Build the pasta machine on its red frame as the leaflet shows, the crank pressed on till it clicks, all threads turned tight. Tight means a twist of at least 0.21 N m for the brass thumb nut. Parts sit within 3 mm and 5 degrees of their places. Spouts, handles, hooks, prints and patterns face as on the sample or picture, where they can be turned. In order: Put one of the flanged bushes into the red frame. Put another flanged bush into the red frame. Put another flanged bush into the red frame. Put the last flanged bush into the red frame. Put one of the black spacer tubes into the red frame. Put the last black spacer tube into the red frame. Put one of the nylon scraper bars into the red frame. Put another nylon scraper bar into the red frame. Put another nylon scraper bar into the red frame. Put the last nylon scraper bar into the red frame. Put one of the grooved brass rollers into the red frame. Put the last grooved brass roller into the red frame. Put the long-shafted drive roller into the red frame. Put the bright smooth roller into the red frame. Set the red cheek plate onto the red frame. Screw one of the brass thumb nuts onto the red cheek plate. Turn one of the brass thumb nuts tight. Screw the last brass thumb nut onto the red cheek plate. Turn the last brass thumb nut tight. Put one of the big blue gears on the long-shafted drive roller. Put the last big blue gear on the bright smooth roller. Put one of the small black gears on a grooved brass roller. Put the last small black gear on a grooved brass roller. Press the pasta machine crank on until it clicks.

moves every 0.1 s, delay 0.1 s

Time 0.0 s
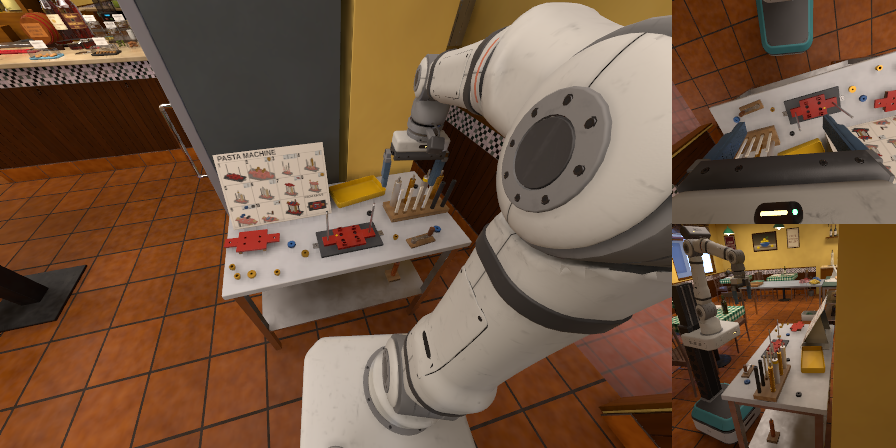C548 R547593365501600500400501495110e539518273

hold
B500500497
B500500489
B501500477
R501500500 B501500461
B501500446
R501500500 B501500432
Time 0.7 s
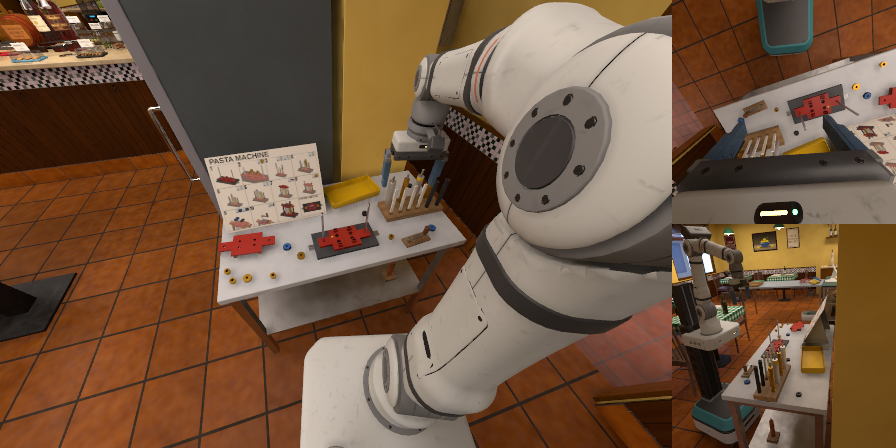C548 R547593364501600500400501495110e539518273

B501499419
R501500500 B501499408
R501500500 B501499398
B502498390
R501500500500501500500 B503497384
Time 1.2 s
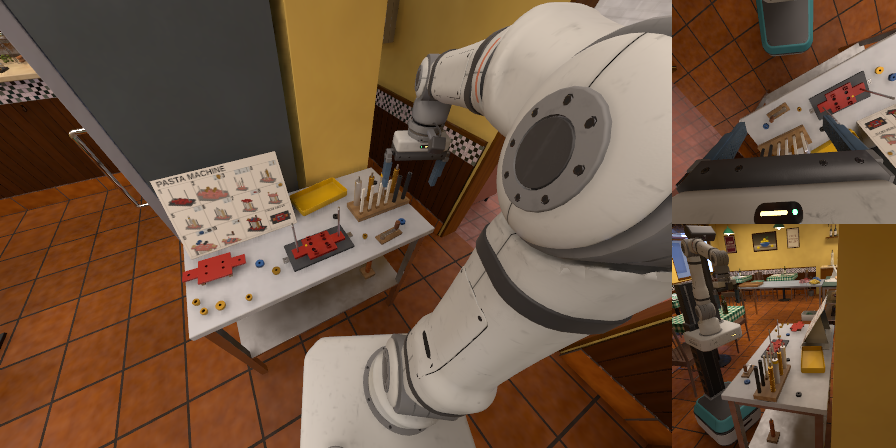C548 R548593365501600501400501495110e539518273

B502497379
R500500499 B501497378
B502494383
B502494387
B500495392
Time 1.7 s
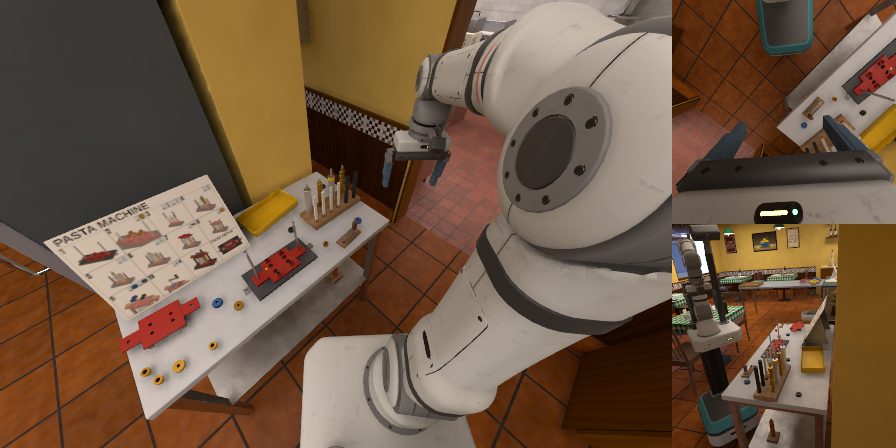C549 R548594364500600500400500496110e538518272

B501493403
B503489419
R503502504 B501491432
R496499498 B500491443
R497498498 B501489459
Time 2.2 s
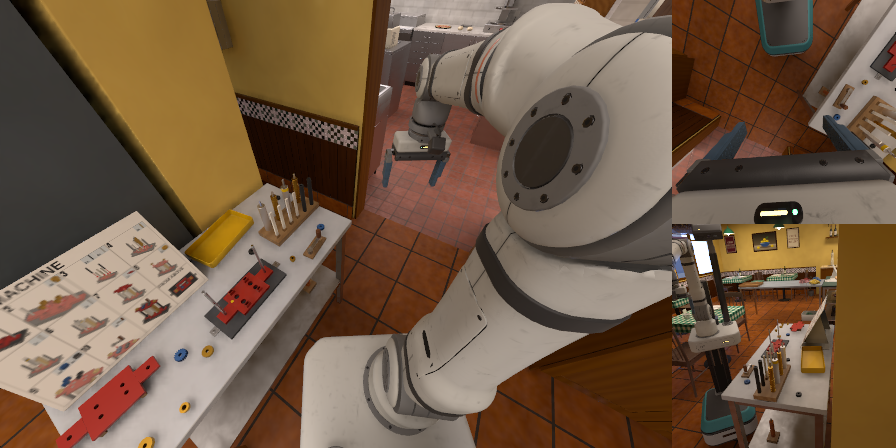C548 R548593365501600501400501496110e540517274

R502501503500499500500 B499489472
hold
R497499498
R500500500
hold
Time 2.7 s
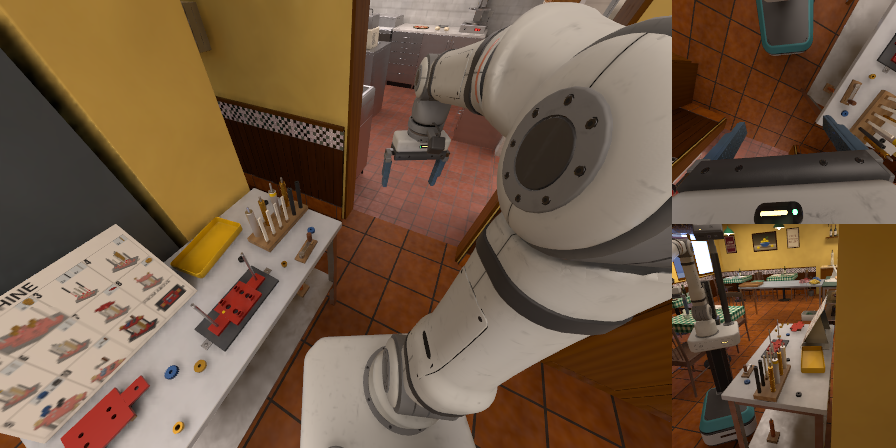C548 R547593365501600501400501495110e539518273

hold
hold
R500500500
hold
hold
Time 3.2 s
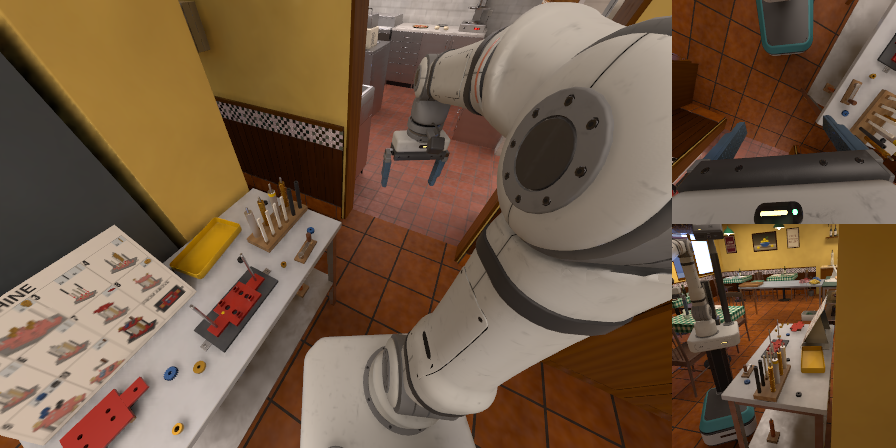C548 R547593364501600501400501495110e539518273

hold
B500500501
B501500505
B502500515
B503500529
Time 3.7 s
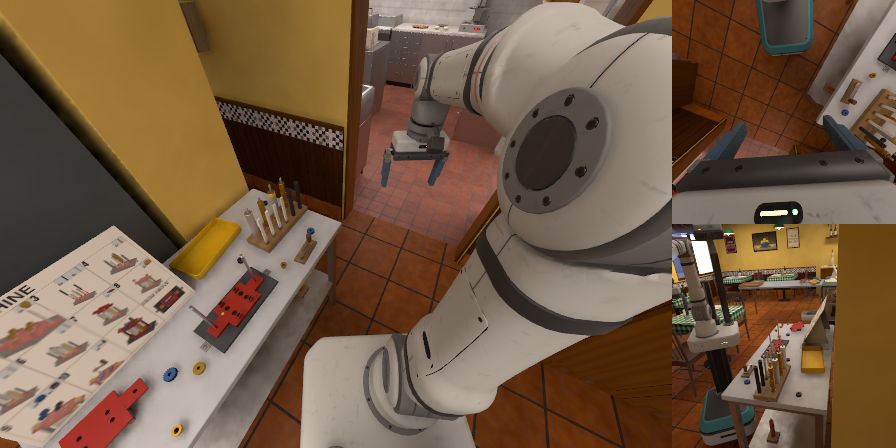C548 R547593364501600501400501495110e539518272

B506500546
R498500500 B508501562
B511501577
B514502590
R499500500 B516503600
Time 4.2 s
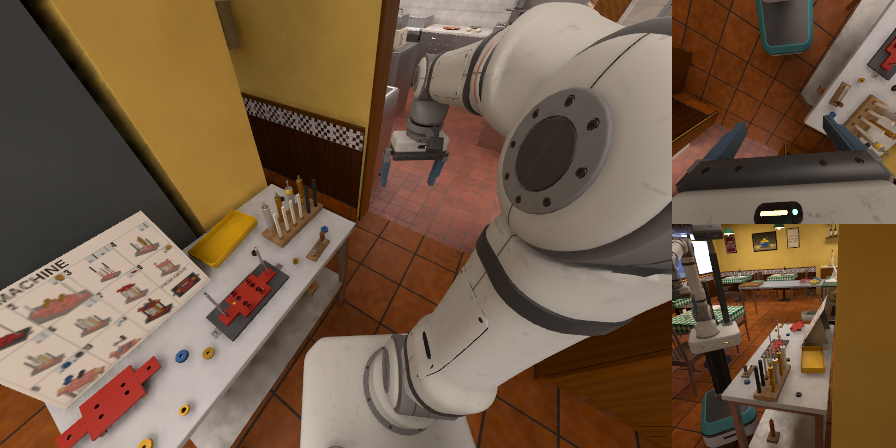C548 R547593364501600501400501495110e539518272

B517503610
R499500500500499500500 B517503617
B519506621
B520507623
B519506621
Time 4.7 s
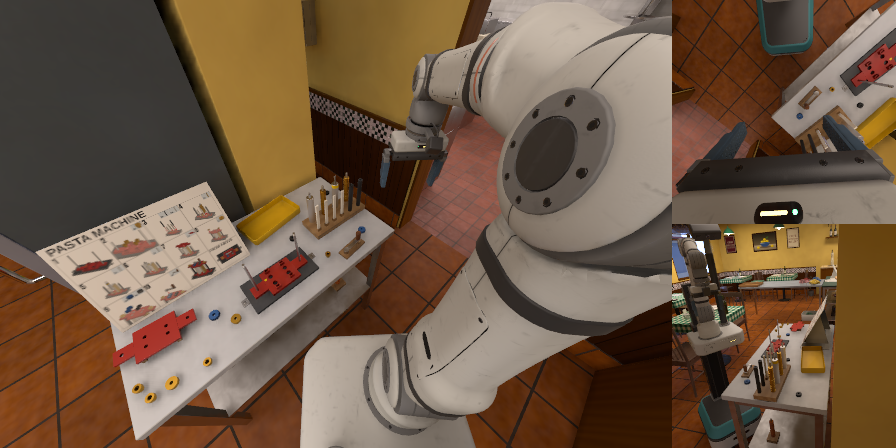C548 R547593364501600501400501494110e540518272

B517506619
B520511605
B518510586
B513505570
R509497494 B511508563
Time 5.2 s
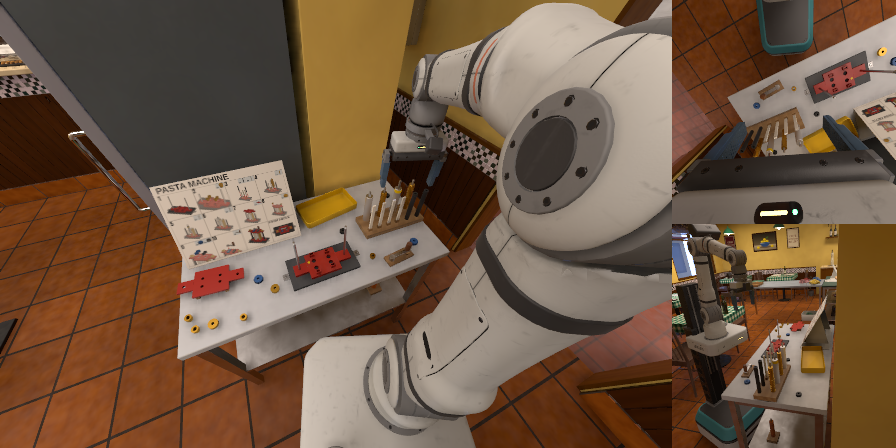C549 R547593364501600500400501494110e540517271

B509511546
B504509537
R506498496 B503510532
R502499499500501500500 B501512518
hold
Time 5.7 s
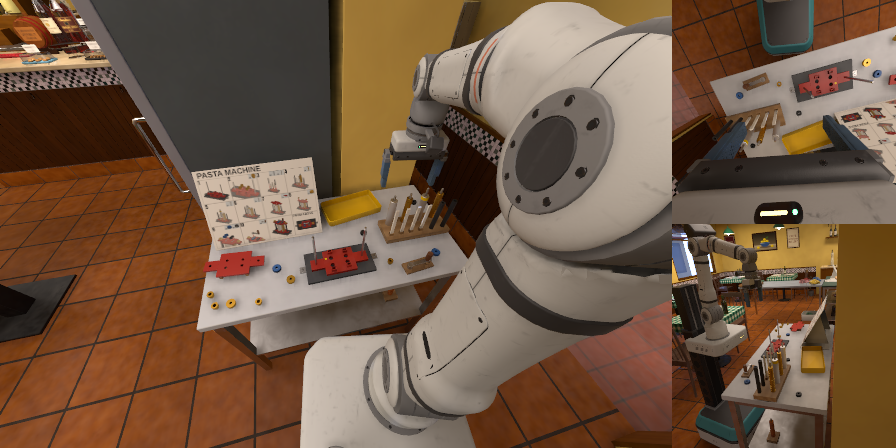C548 R547593365501600501400501494110e539518273

hold
hold
R499500500
hold
hold
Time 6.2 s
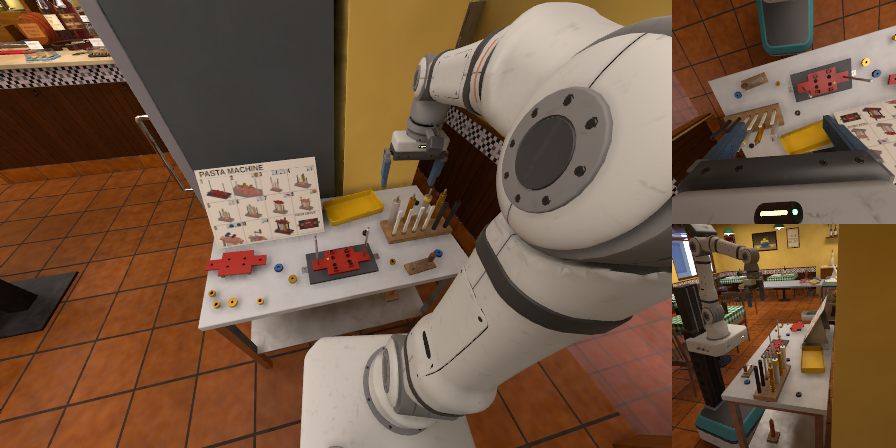C548 R547593364501600500400501495110e539518273

hold
hold
hold
hold
R499495501500499500460 B500500500
R498494503500498500460
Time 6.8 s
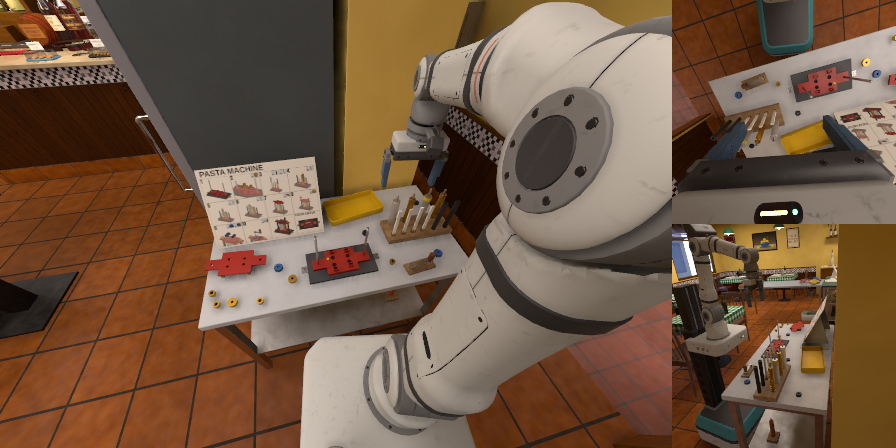C548 R547593364501600500400501495110e539518273

R496507508500494500460
R494525510500491501460
R493542511500491501460
R493551511500492501460
R495553507500494500465
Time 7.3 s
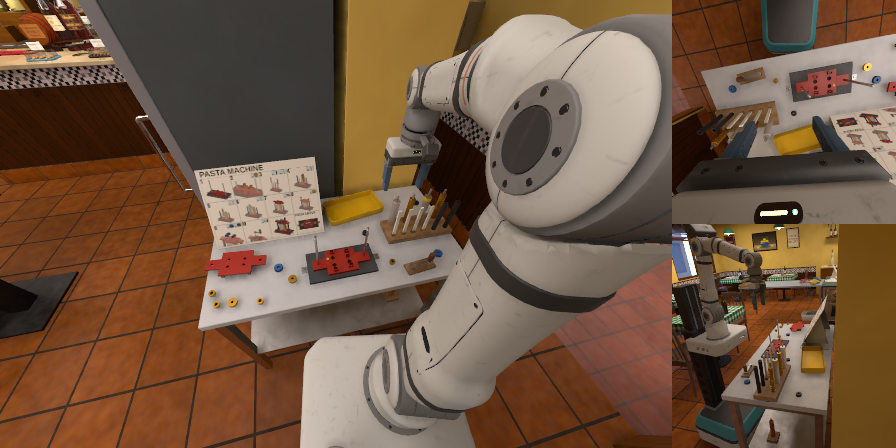C548 R545600368500600500401500485076e539518278

R498548504500497500500
R500536501500499500500
R500525500
R500512500
R500504500
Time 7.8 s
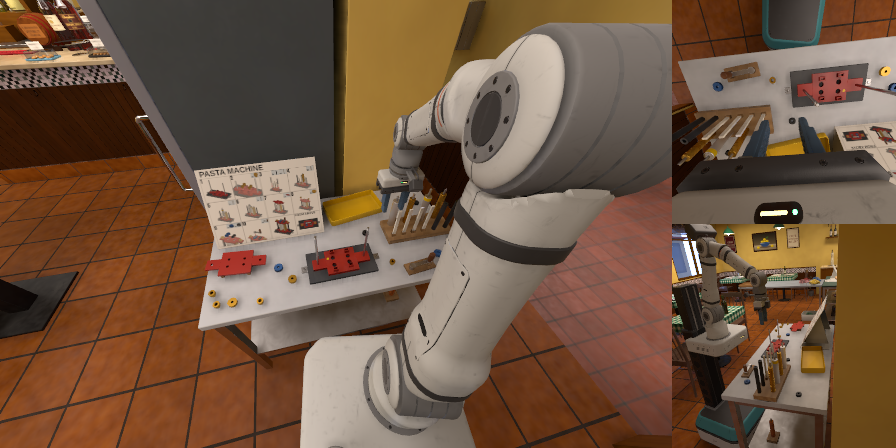C548 R544622370500600500402500479041e540520288

hold
hold
hold
R501496498499499500500
R503496497498499499500
R508508494497497499500
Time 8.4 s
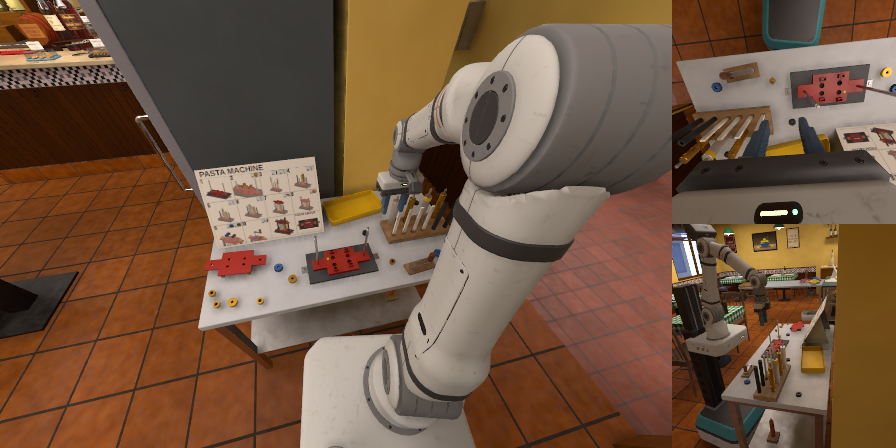C548 R544622370500600499402500478041e540520288

R512525490495496498500
R516541487492494498500
R517549486491493497500
R516554486492494498500
R513554488493495498500
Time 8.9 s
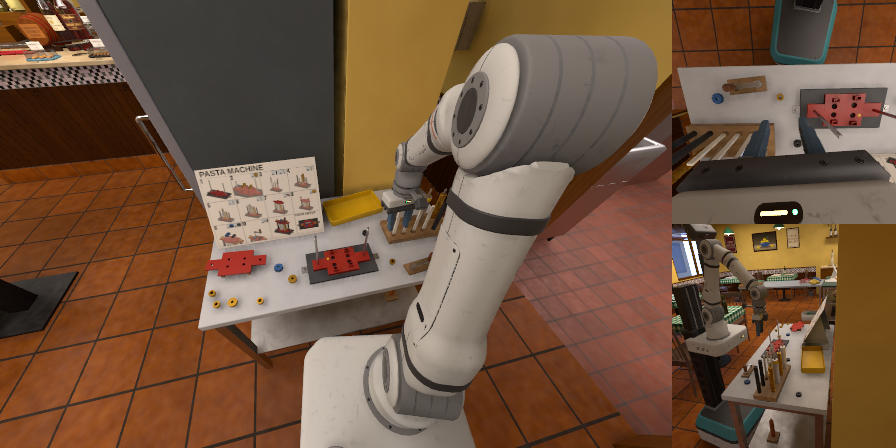C548 R551642364505599487405500469041e542524301

R509551491495497498500
R506546496497498499500
R502536498
R501525499
R500512500
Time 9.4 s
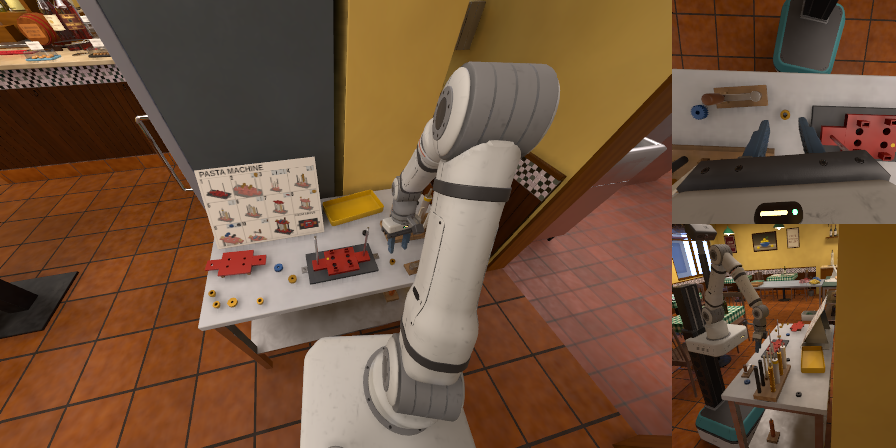C548 R554662361506598482406500466041e544530314

R500504500
hold
hold
hold
R500508499500500500492
R500517498
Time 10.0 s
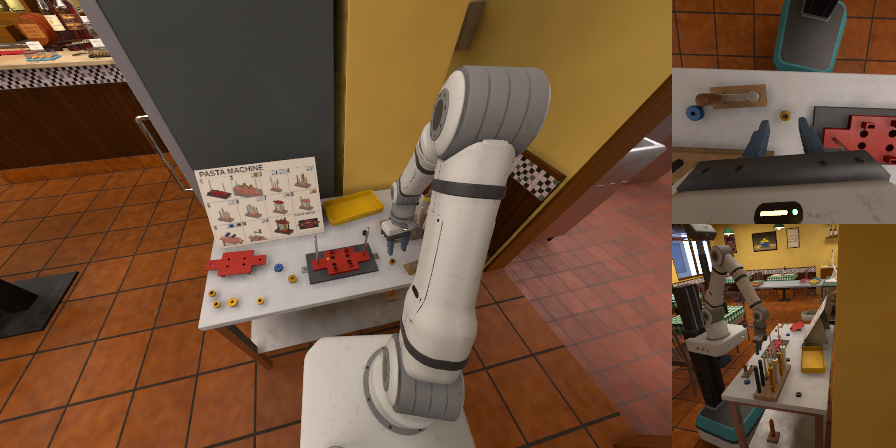C548 R554665362506598482406500466041e544532318

R499527498
R499531499
R500528499
R500522499
R500515499
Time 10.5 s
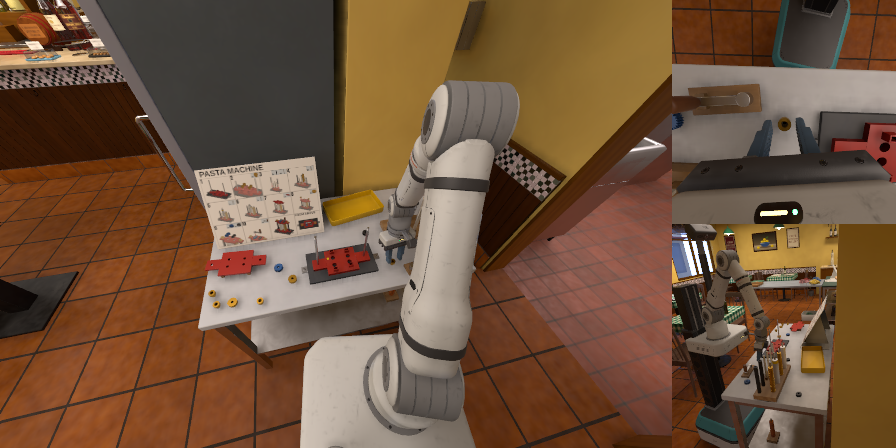C548 R554677361506598482406500466033e545537326

R500510500
hold
hold
R500500500
R500500500500500499478
hold
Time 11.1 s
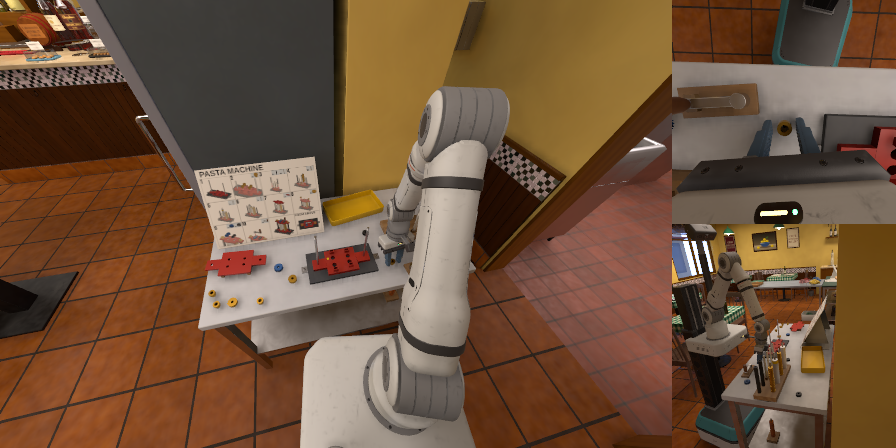C548 R554681361506598482406500466033e546540329

hold
hold
hold
hold
hold
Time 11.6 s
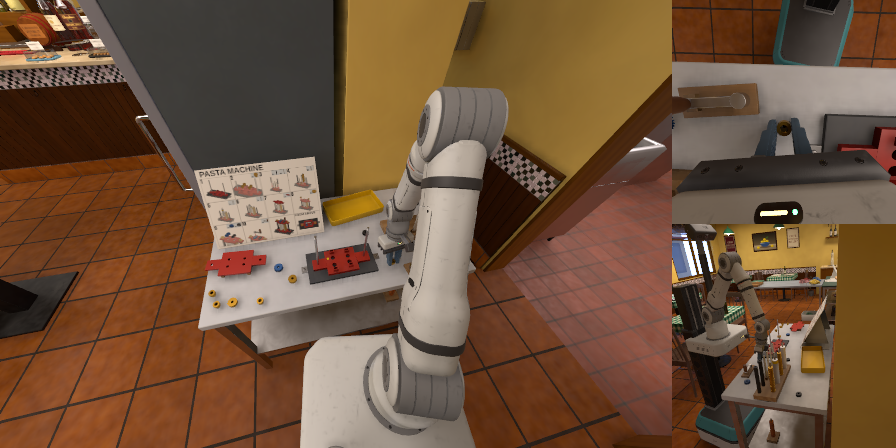C548 R554681361507598482406500466020e545540329

hold
R500488500
R499475501
R494461507
R488455514
R480457526
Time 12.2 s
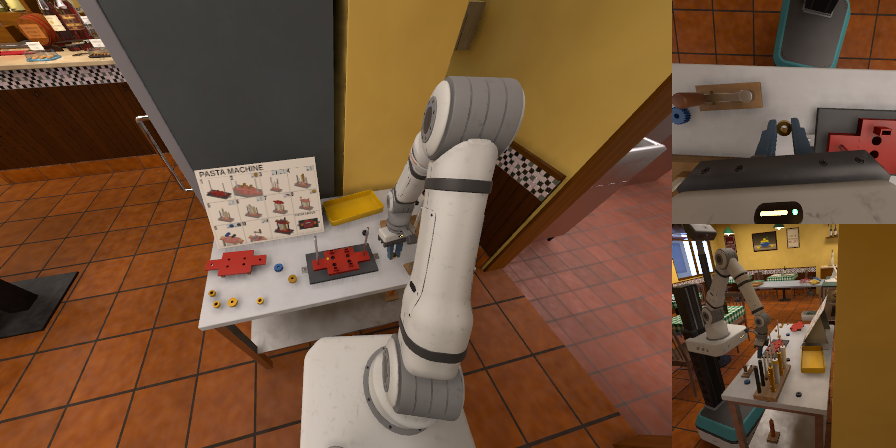C548 R552670363507598482406501466020e544536323

R474465533500500501500
R465477535
R459487530
R453498514
R451508497500500500500
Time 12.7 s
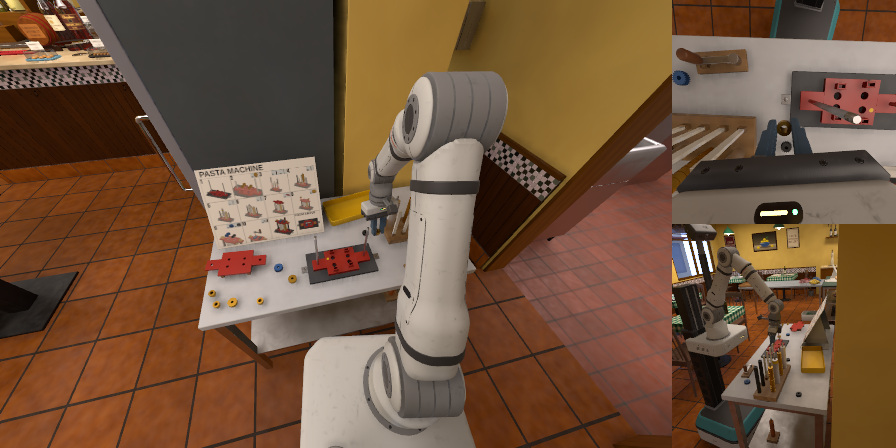C548 R536656377507598482406500466020e537533320

R453517480
R458521472
R467524473
R476525480
R487524489
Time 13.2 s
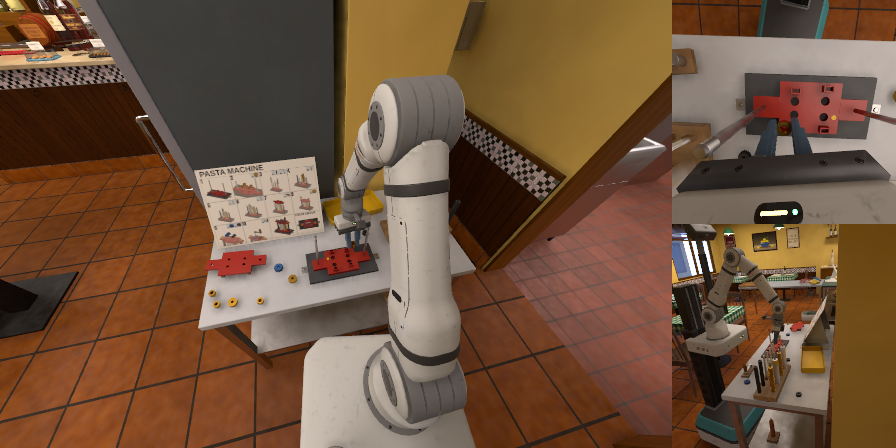C548 R515666367507598482406501465020e526535321

R495521496
R500512499
hold
hold
hold
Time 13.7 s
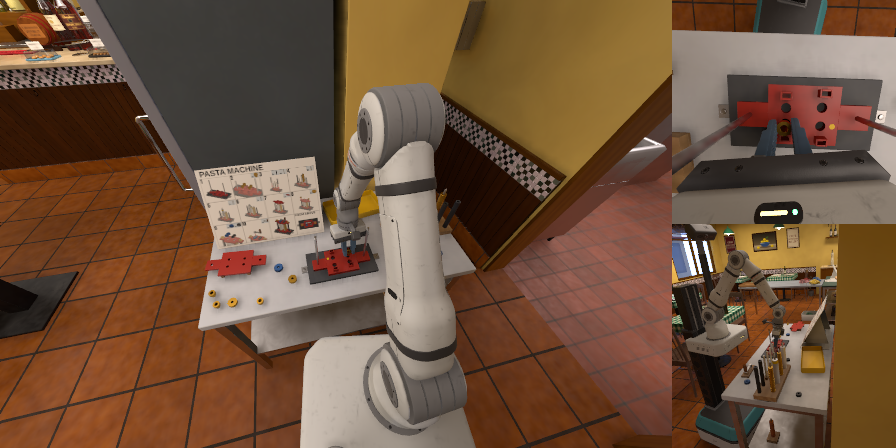C548 R513673365507598482406500466020e523538325

R500500500
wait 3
R499503500
R499507499
R499510499
R500509500
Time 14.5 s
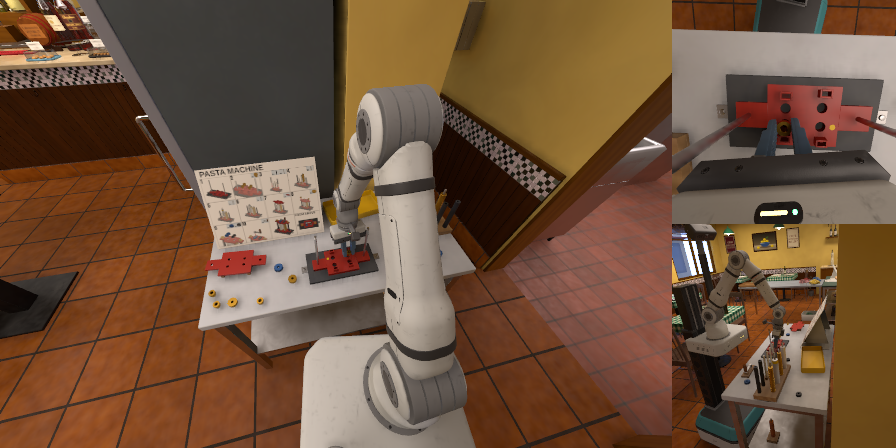C548 R513674365507598482406500466020e522539326

R500505500
R500503500
hold
hold
R500502500500500500510
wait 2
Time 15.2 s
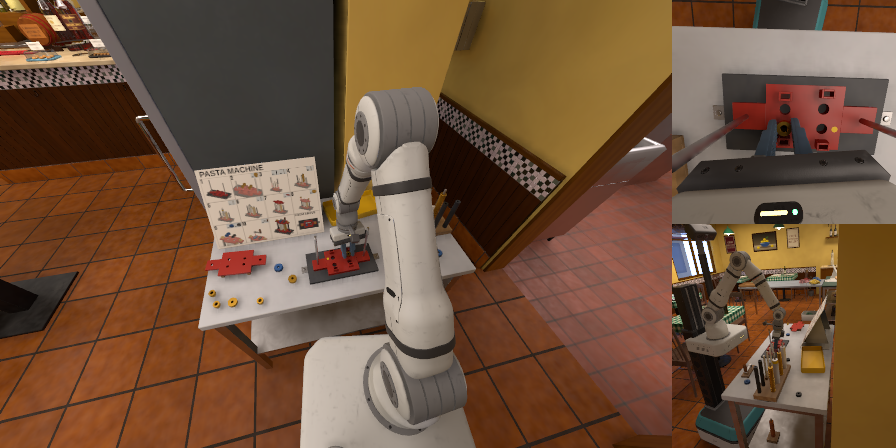C548 R513676365507598482406500466024e522540328

hold
R500496499
R500490500
R500487499500499500500
R501490499500497500500
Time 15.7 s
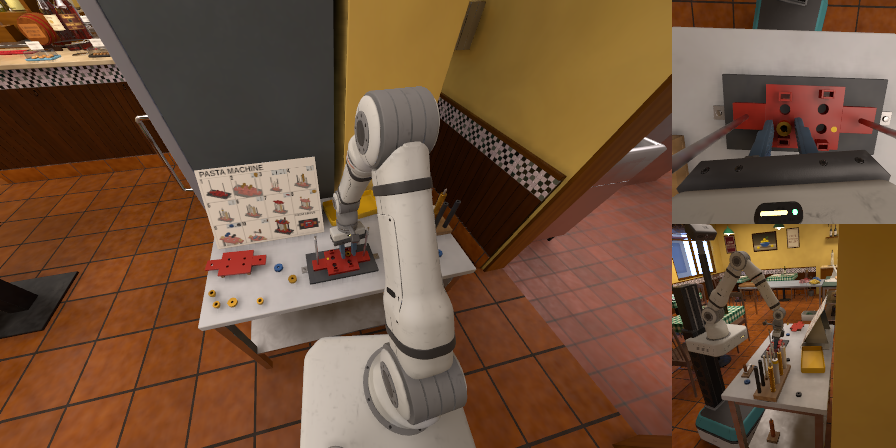C548 R513674365507598482406500465030e522539326

R501495498500494500500
R501497497500492500500
R501499496500492500500
R501499497500493500500
R501500498500495500500
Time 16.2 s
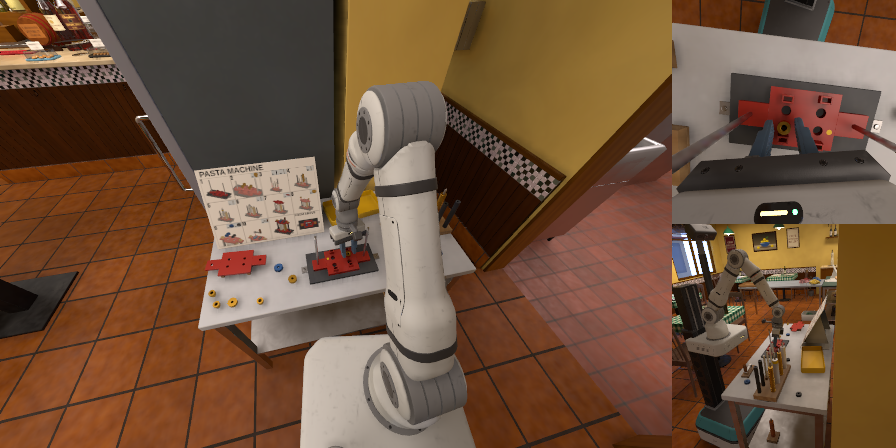C548 R513672364508598483410500456030e522537324

hold
hold
hold
R500500500500500500482
hold
hold
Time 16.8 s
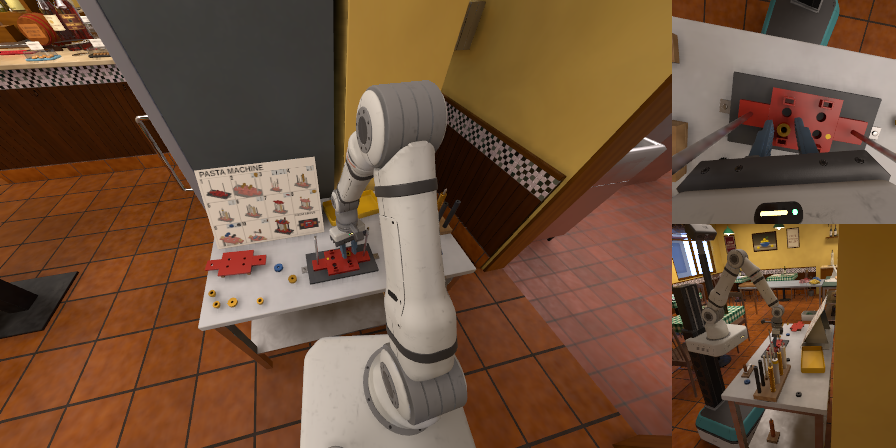C548 R513672364509598483412500452025e522537324

hold
hold
hold
R501502500
R501508500
R500512500
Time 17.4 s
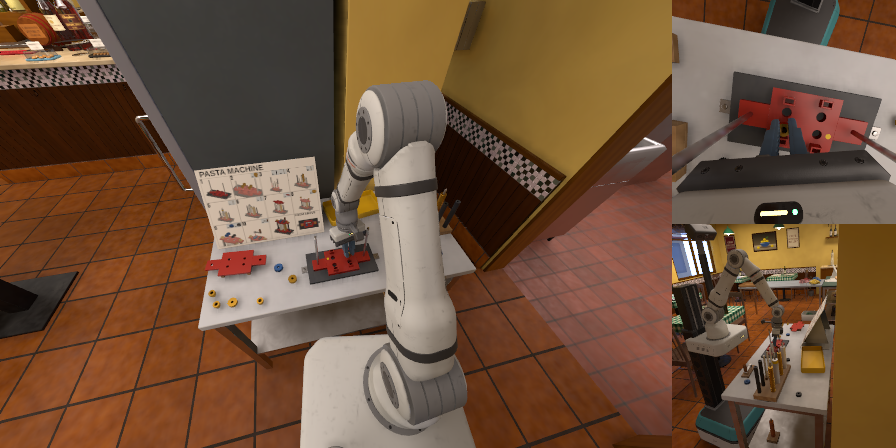C548 R513672364509598483412500452012e522537324

R500512500
R499510501
R500510500
hold
hold
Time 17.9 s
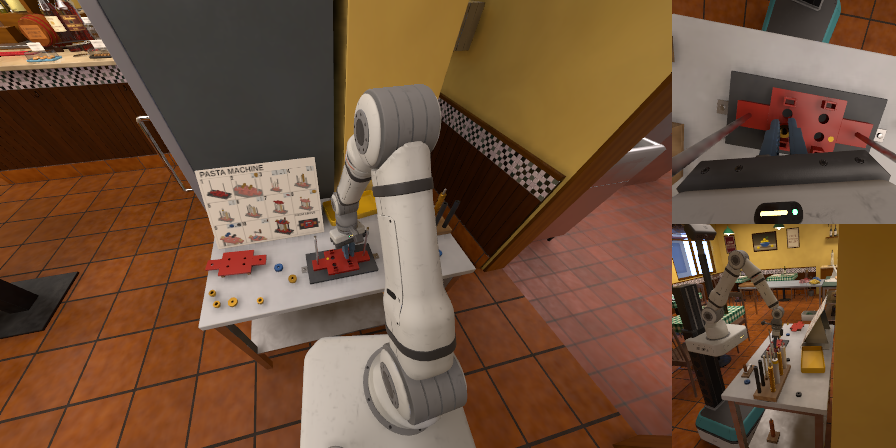C548 R513675364509598484412501452012e521539326

R500512500
R500513500
R500514500
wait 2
R500506500
R500499500
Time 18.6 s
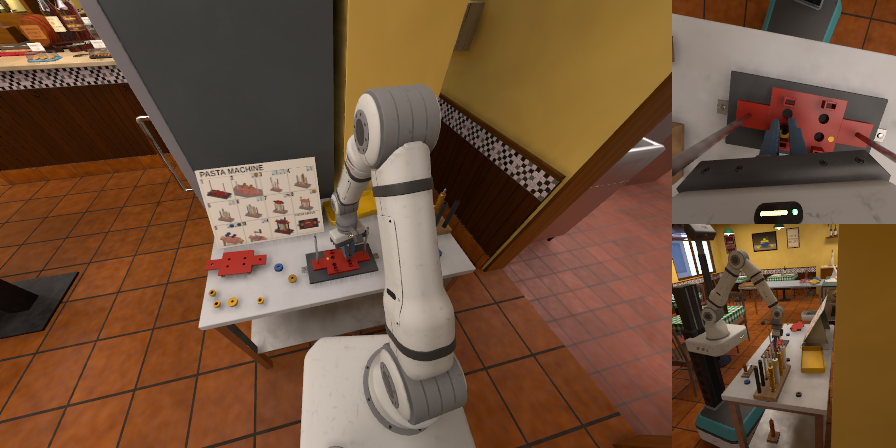C548 R513675364509598484412501452012e521539326

R500494500
R500500500500500500500
hold
hold
hold
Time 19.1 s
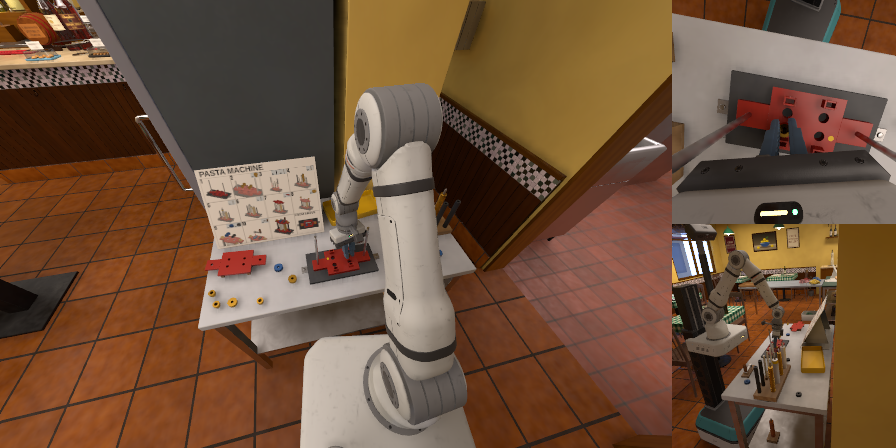C548 R513674364509598484412501452012e522538325

hold
R499489500
R496478501500500500529
R484472504500501500500
R472474508500503500500
R460475512500504500500
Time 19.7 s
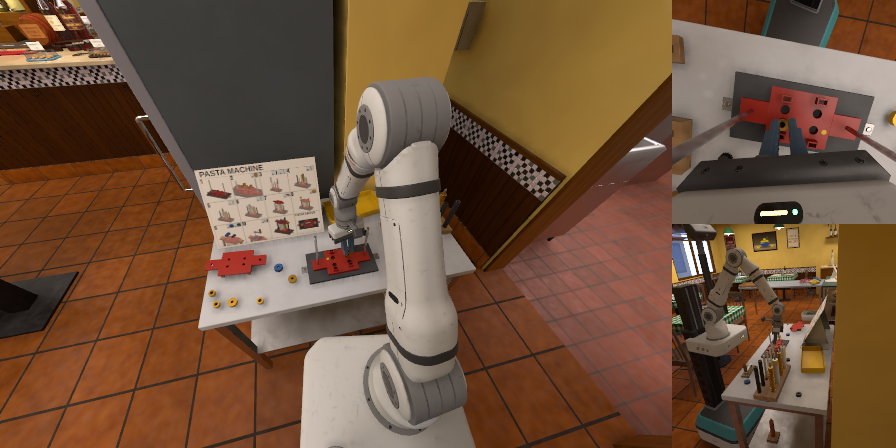C548 R511667364509598484412501453017e522535321

R454475511500505500500
R449477505500506500500
R447481497500506500500
R449487485500507501500
R452493475500507501500
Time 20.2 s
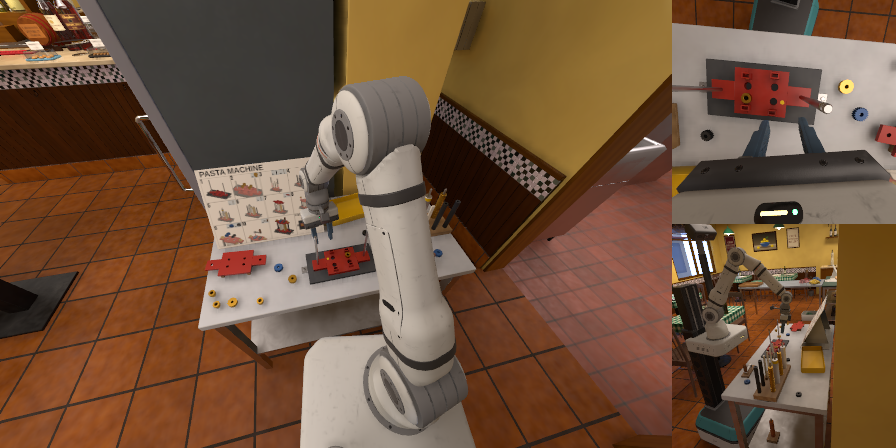C548 R488656367508598483408501461041e513534316

R457498465500508501500
R459502461500508500500
R462504458500507500500
R462504458499507500500
R463504457499507501500
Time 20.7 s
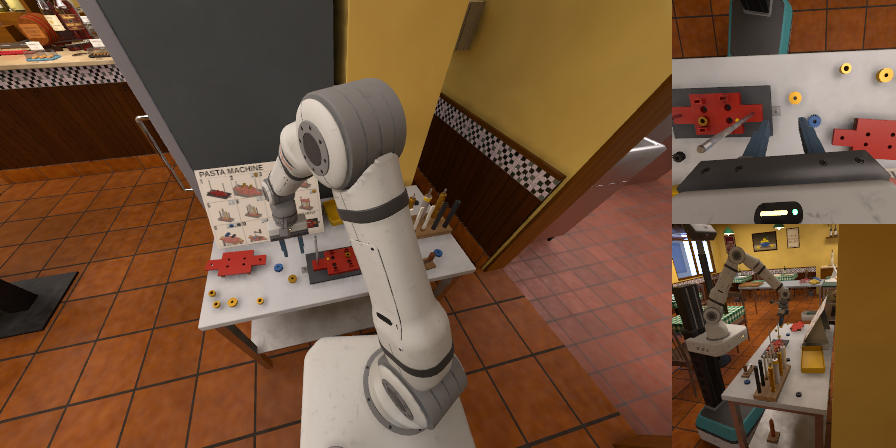C548 R466655350506598483404501473041e505533308

R463504458499507501500
R464504458500507501500
R465504461500507500500
R471508468499506500500
R479512477499504500500
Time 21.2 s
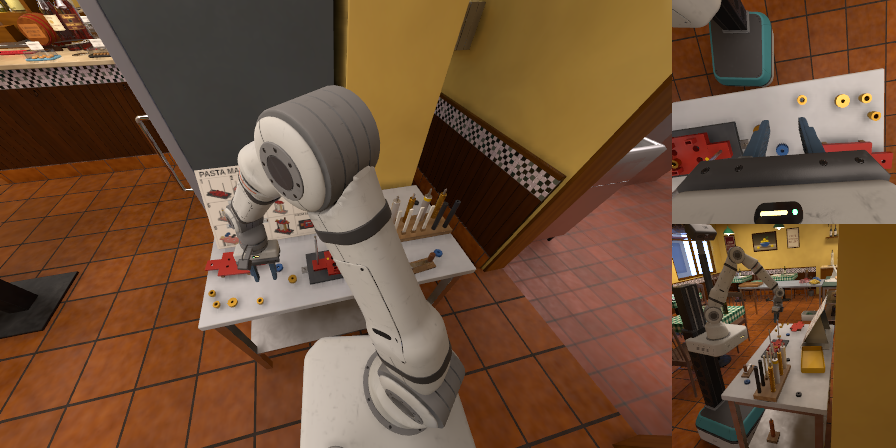C548 R448657329503598482401501485041e497533299

R488516488
R496517495500501501500
R500512499
hold
R500500500
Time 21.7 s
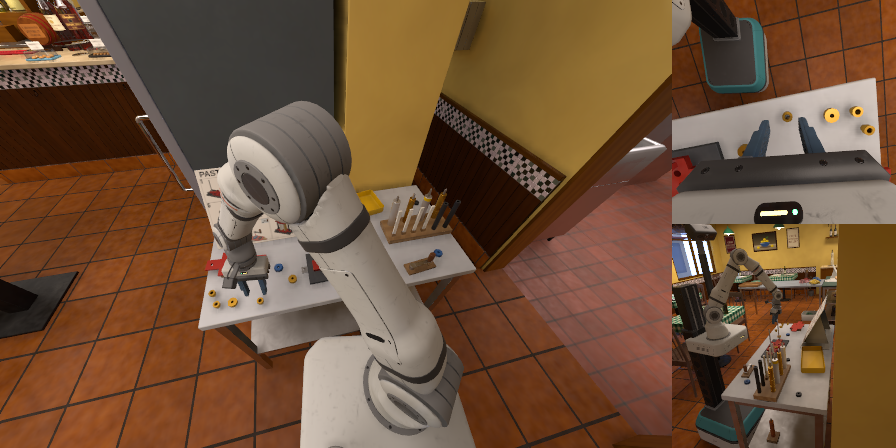C548 R442664322502598481401500489041e491536299

hold
hold
R499508500500500500492
R498517500
R496527500
R496531500
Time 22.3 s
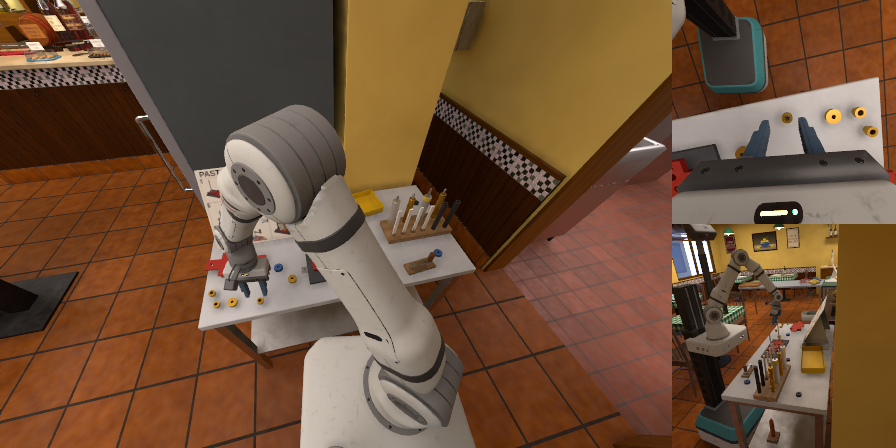C548 R441667323502598481401500489040e489537300

R498529500
R499522500500500500500
R500515500
R500510500
R500505500
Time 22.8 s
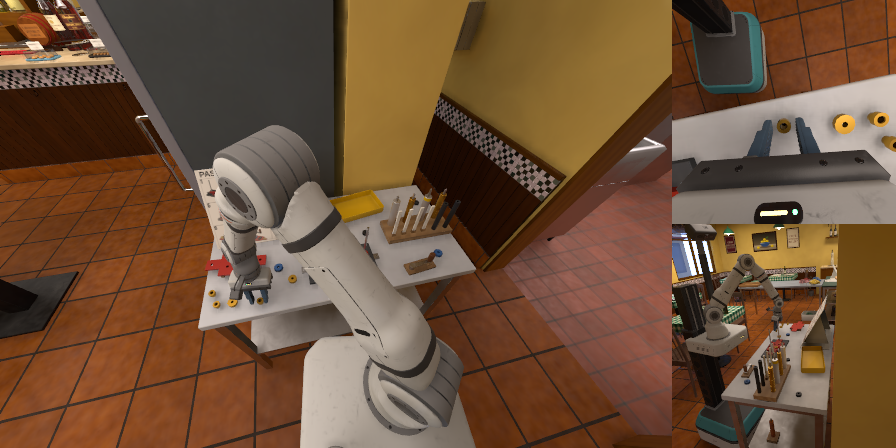C548 R440680322502598481401500489033e481545305

hold
hold
R500500500500500500479
hold
hold
hold
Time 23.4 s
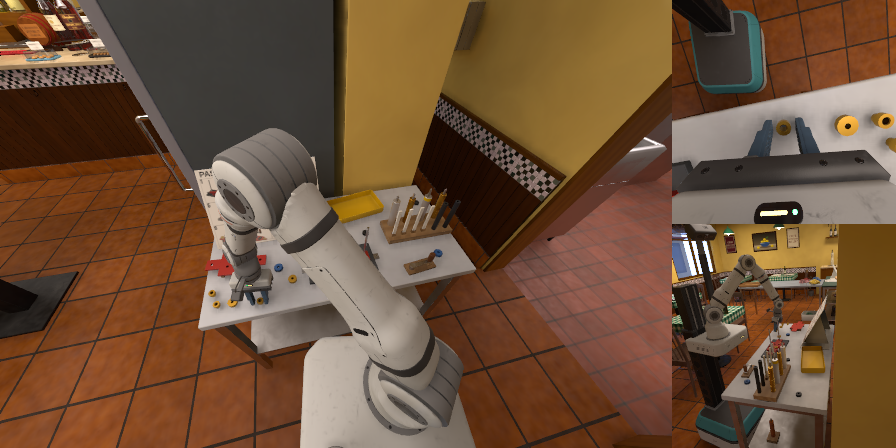C548 R440681322502598481401500489027e481545305

hold
hold
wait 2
R501489500
R502480503
R509478513
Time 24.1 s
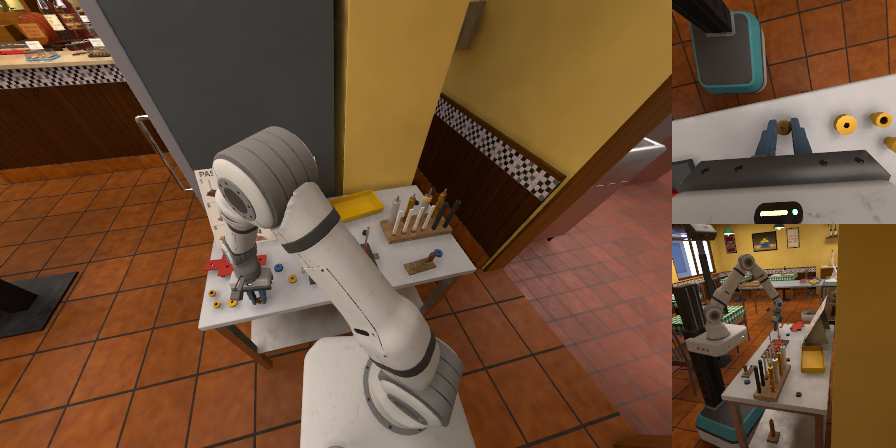C548 R441678322502598481401500489019e482545304

R516484524
R524490536
R529493543
R532494547
R533494548
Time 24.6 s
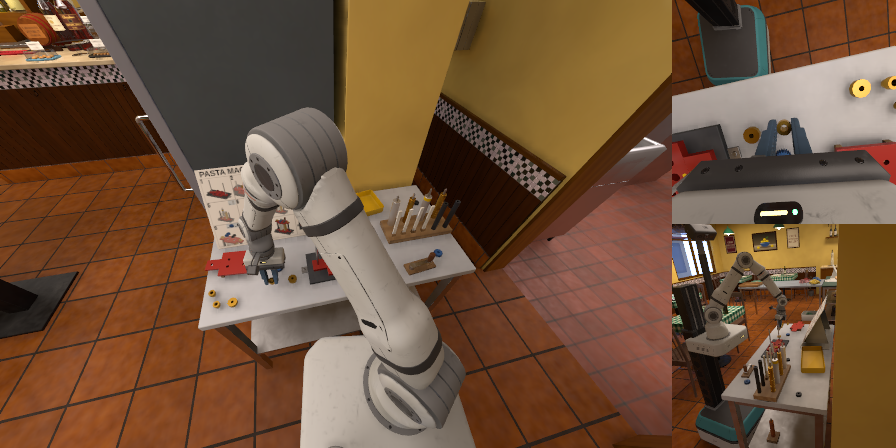C548 R451672338502598481401500489019e490541309

R532494547
R533494546
R536494543
R541494538
R548494525
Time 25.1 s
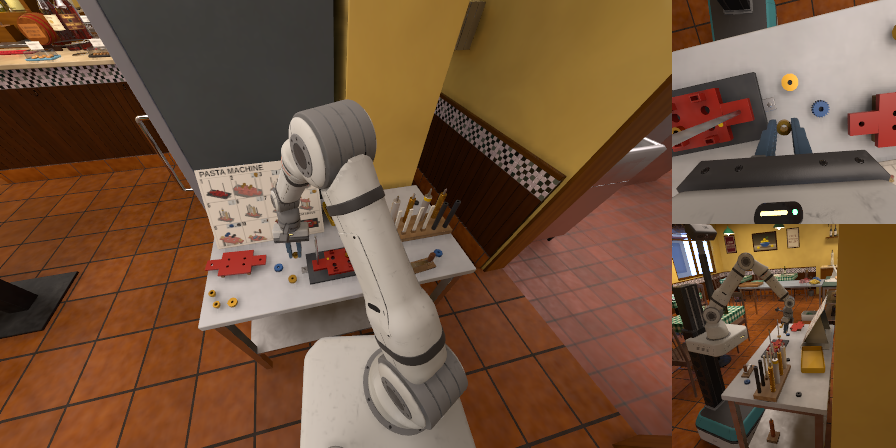C548 R470669363502598481401500489019e503542322

R553494512
R554495499
R550497492
R539503490500500500500
R528509491
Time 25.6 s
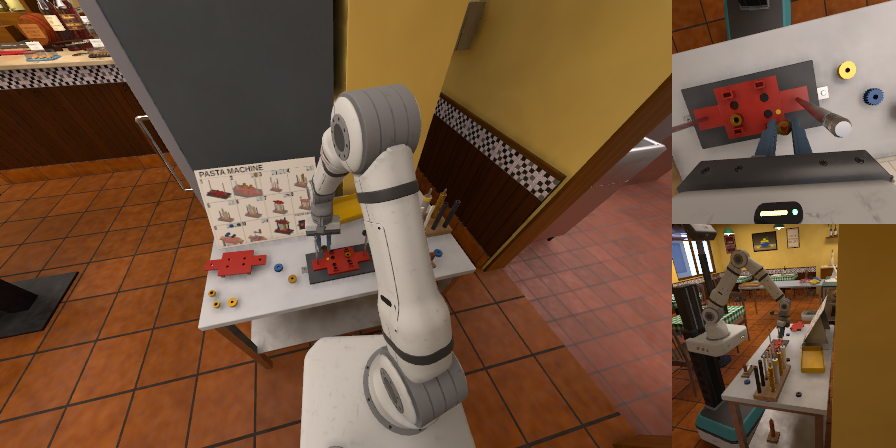C548 R493667365502598481401500489019e514538322

R515515495
R506517498
R500512500
hold
hold
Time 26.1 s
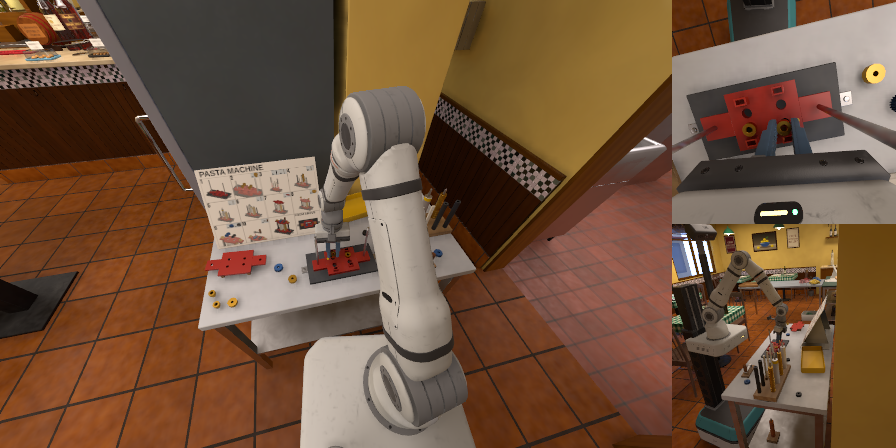C548 R499673363502598481401500489019e517539324

hold
hold
R500504500
R500508500
R500510500
R499508500
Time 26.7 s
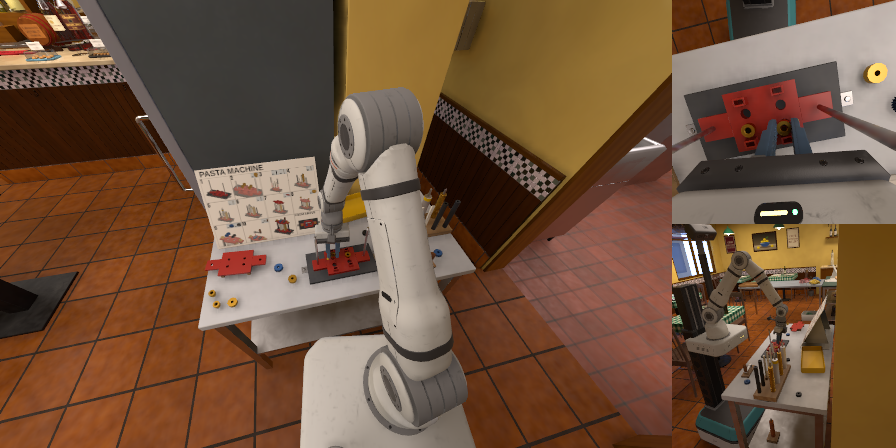C548 R499675363502598481401500489019e516540326

R500505500
hold
R500503500
hold
hold
R500503500500500500510
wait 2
